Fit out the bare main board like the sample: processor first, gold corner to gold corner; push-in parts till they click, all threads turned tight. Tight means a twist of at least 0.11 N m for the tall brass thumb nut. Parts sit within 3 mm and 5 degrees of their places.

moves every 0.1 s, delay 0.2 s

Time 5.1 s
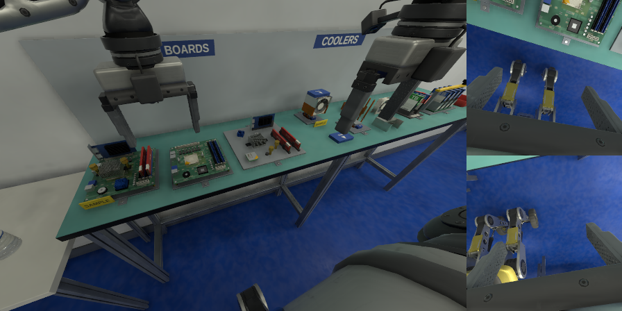C543 R560540316500600500592500539110e613500270 L465547316500600500592500539110e410508273

hold
B504500506
B514500521
B525501539
R497501503 B532501548
L498501501 B531501546
B522501534
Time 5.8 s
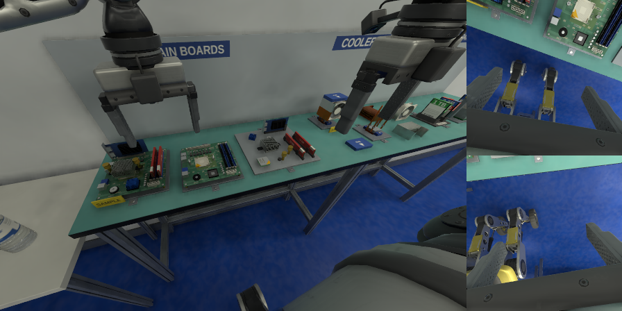C542 R559538317500600500591500542110e616498269 L464545314500600500591500542110e412506269

B510501515
R502499497
hold
R501500500 L501500500
hold
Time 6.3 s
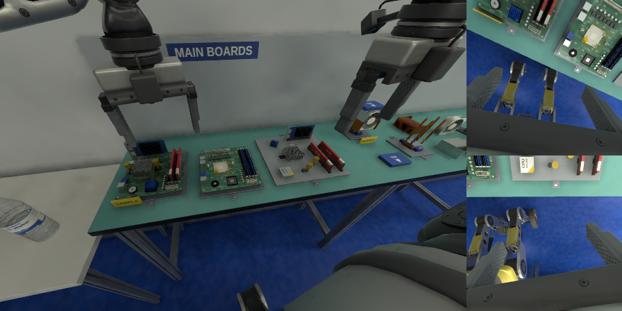C542 R561538315500600500592500539110e615498270 L466546315500600500592500539110e411506271

hold
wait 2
R501501501500501501500
R503503502500502502500
R505506504500504503500
R505509506499505503500e507515502
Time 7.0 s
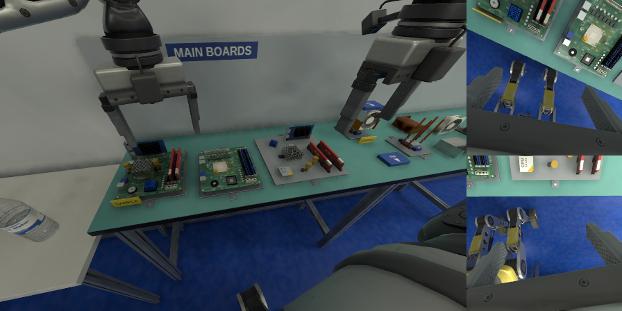C542 R561539316500600500592501539110e615499270 L466546315500600500592500540110e411506271

R505511508499506504500e507519505
R505514509499507505500e508524505
R504516509499507506500e506526507
R501518511498507505500e506527509
R498520512497506505500e503527513
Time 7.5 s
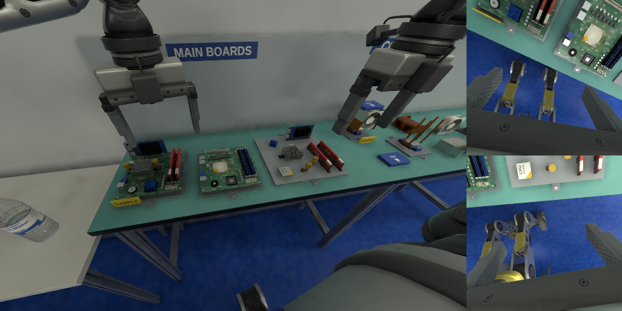C542 R564543318492600499595508529110e618507271 L466545314500600500592500539110e411505270

R494522513497505504500e500528518
R490522514498504503500e498527520
R487521514498503501500e496523522
R484520514498502500500e492519525
R482518514499501498500e489515526
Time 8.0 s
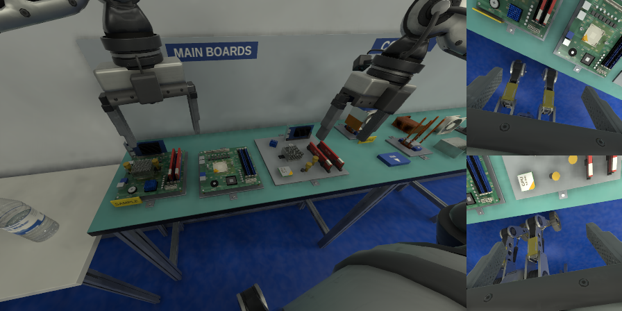C542 R561555325482598496597518518110e619522279 L466545314500600500592500539110e411505270

R481515514500500497500e487513526
R481513513500499496500e486507525 Le501499500
R483510512501499495500e486503524
R483507513503499494500e485498523 Le500501500
R486506511503499494500e486496519
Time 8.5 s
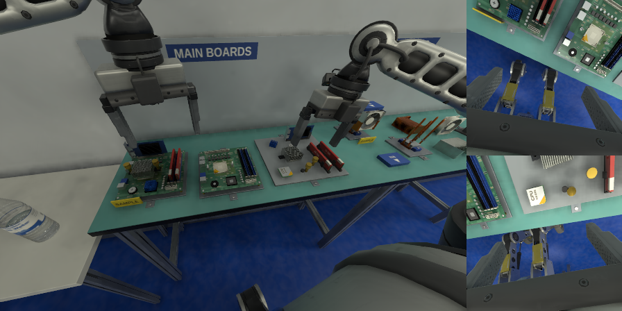C542 R552565333486599493597515517110e613531292 L466546314500600500592500540110e411506270

R490504509503499494500e489495515 Le500500500
R492503507502500495500e489494512
R494501506502500496500e493495508
R496500504502500497500
hold
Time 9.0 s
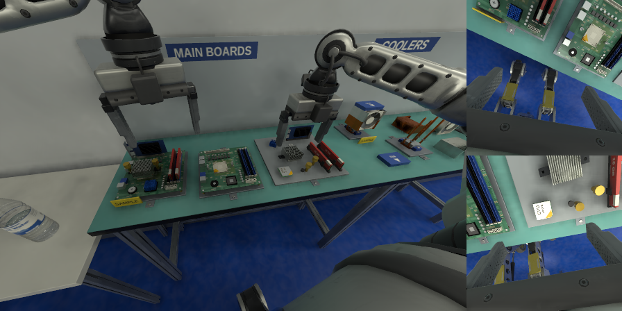C542 R545567338497600498598503518110e606529303 L466545314500600500592500540110e411505270

hold
hold
hold
R500490500 L488500495
R500484500 L474500489
R499499500 L461500483
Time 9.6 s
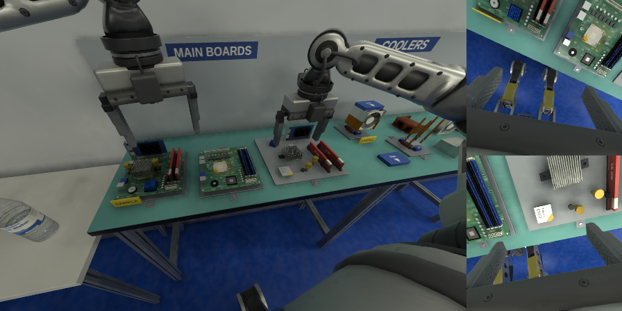C542 R544568340500600500598500519110e605529305 L466546315500600500592500540110e411506271

R499520500500500500460 L453500480
R500535500500500500460 L450500479e465499465
R500542500500500500460 L450500479e468496461
R500544500500500500486 L451500478e471502461
R500541500 L450500478e474508462
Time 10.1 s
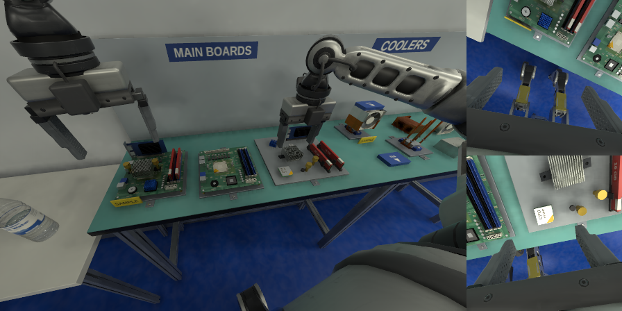C542 R544572340500600500598500518070e605530304 L444546306500600500592500540110e394508257

R500532500 L450499479e477509462
R501521499 L450499479e480510462
R500511500 L450500479e483511462
L450501478e487510464
R500500500 L451500479
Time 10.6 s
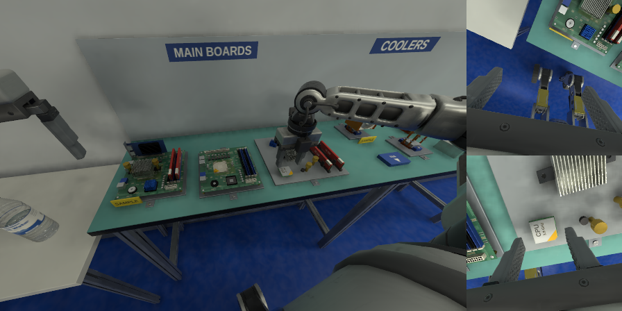C542 R544592340500600500598500518056e606534304 L417546294500600500592500540110e380512235

L453500480
L462500484
L473500488
L486500494
hold
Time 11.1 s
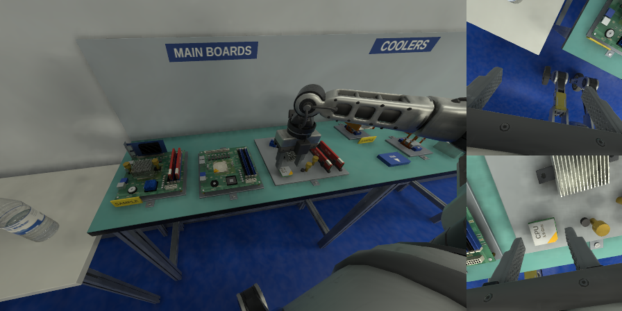C542 R544592339500600500598500518056e606533303 L391545282501600500592499539110e374517217

hold
hold
hold
R500509499
R499517498
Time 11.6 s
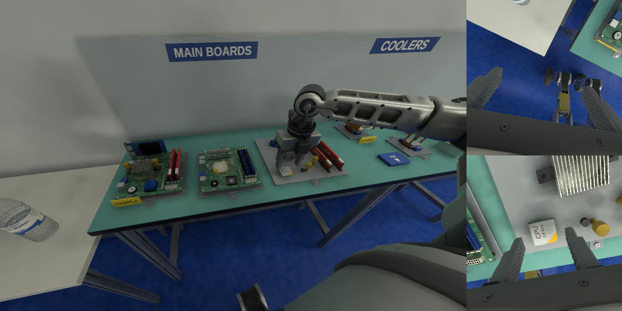C542 R544592339500600500598500518056e606533303 L388545281500600500592500539110e374517215

R499515498
R500509499
R500505500
hold
R500500500
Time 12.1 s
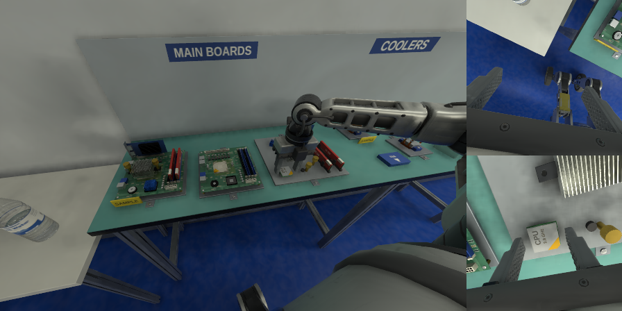C542 R543599339500600500598500518056e606535304 L388546281500600500592500540110e374518216

R500500500500500500460
R500500500500500500460
R500500500500500500460
R500500500500500500490
R500500500500500500490
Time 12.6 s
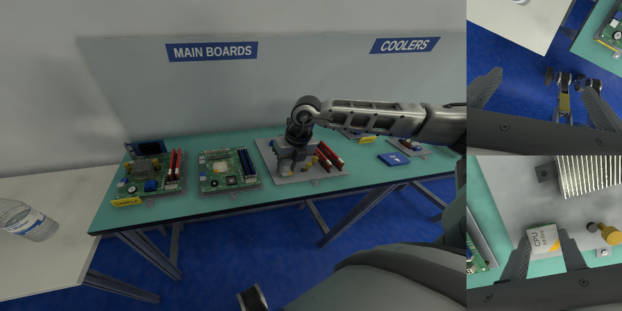C542 R544598339500600500598500518039e606534303 L388545281500600500592500539110e374517215

R500500500500500500490
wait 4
R495490500500505500500
R488482501500512500500
R477483501500522500500
R467488502500531500500
R458491503500534500500e470498527
R453493503500535500500
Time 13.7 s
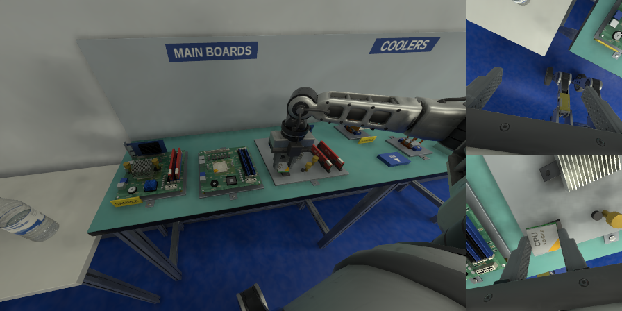C542 R538593339500600500600500499038e602534307 L388545281500600500592500539110e374517215

R450494503500536500500
R450494503500535501500
R451494503501535501500
R452495503501536500500
R456497503500536500500
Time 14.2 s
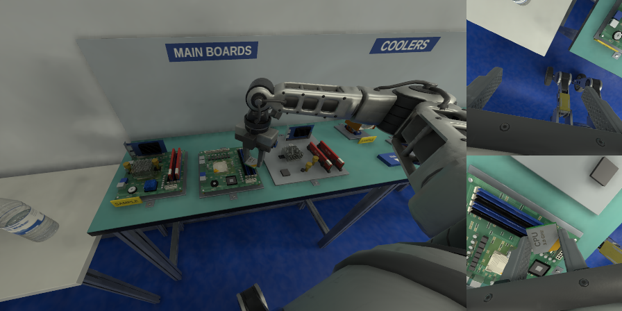C542 R512589341500600500578500438038e582535322 L388546281500600500592500540110e374518216

R463501503500535501500
R473506502501527501500
R482510501500517500500
R491508500500508500500
hold
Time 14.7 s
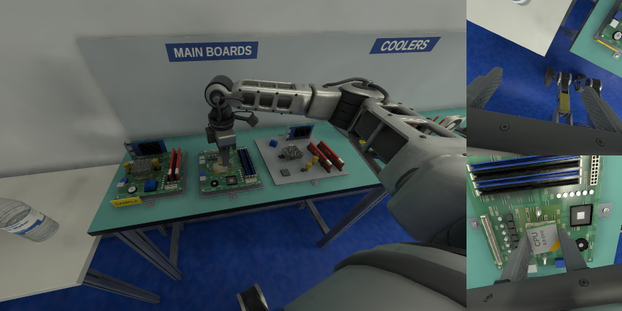C542 R490589343500600500526500404038e561536328 L388546281500600500592500540110e374518216

R500500500
hold
R500501500
R500506501500501500500
R500511502
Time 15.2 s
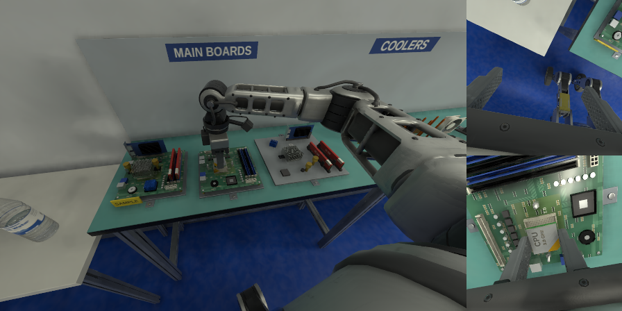C542 R488591343500600500520500402038e559537329 L388546281500600500592500540110e374518216

R500512501
R500509500
R500506500
R500504501
R500503501
